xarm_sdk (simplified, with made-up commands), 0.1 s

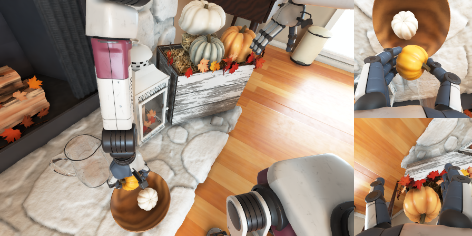R 638 -51 693, 0 0 -100, 0 100 0, 126, tips 0 -75 145, 23 74 147, 0 74 147, -23 74 147. L 348 511 380, 0 0 -100, -44 90 0, 54, tips 0 38 145, 23 -30 147, 0 -34 147, -23 -30 147. Camera 92 468 962, 64 -22 -74, -20 -97 11
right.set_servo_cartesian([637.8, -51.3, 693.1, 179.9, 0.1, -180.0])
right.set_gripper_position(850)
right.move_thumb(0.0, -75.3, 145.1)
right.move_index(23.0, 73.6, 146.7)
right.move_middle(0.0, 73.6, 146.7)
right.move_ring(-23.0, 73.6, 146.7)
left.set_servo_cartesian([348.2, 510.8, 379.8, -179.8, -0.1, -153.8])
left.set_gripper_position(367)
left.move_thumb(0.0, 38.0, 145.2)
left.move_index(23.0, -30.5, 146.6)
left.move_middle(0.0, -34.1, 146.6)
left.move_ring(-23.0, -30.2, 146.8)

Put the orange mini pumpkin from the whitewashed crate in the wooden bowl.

right.set_servo_cartesian([637.8, -51.6, 693.0, 179.9, 0.1, -180.0])
left.set_servo_cartesian([348.2, 510.5, 378.0, -179.8, 0.0, -153.8])
left.set_gripper_position(266)
left.move_thumb(0.0, 24.6, 143.2)
left.move_index(23.0, -24.1, 145.6)
left.move_middle(0.0, -26.0, 145.6)
left.move_ring(-23.0, -23.2, 145.7)
